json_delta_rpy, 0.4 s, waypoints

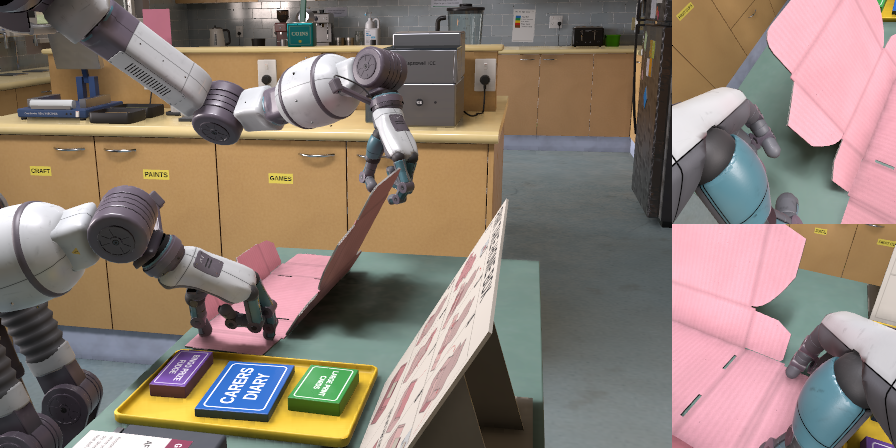R 513 -232 803, 1 42 -91, 100 -4 -1, 54, tips 21 7 153, 21 108 155, 8 54 93. L 707 148 921, -23 5 -97, -65 74 19, 28, tips 24 -25 134, 24 -92 136, 9 -54 93. Base. Camera 820 -1329 1269, -13 96 -26, 99 13 -2

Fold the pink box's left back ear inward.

{"right": {"position": {"x": 1.2, "y": 0.9, "z": -16.6}, "rotation": {"roll": -0.1, "pitch": -0.9, "yaw": 0.2}, "grip": 0.33, "thumb": {"thumb_x": -7.9, "thumb_y": 8.9, "thumb_z": -0.5}, "index": {"index_x": -1.1, "index_y": 2.2, "index_z": -0.3}, "middle": {"middle_x": 0.0, "middle_y": 0.0, "middle_z": 0.1}}, "left": {"position": {"x": 9.9, "y": 30.9, "z": -27.5}, "rotation": {"roll": -8.7, "pitch": -2.4, "yaw": -14.9}, "grip": 0.31, "thumb": {"thumb_x": -2.0, "thumb_y": 7.0, "thumb_z": 8.0}, "index": {"index_x": -1.9, "index_y": -6.2, "index_z": 8.6}, "middle": {"middle_x": 0.0, "middle_y": 0.0, "middle_z": -0.1}}, "base": {"forward": -0.1, "left": -0.1, "turn_left": 0.0}}
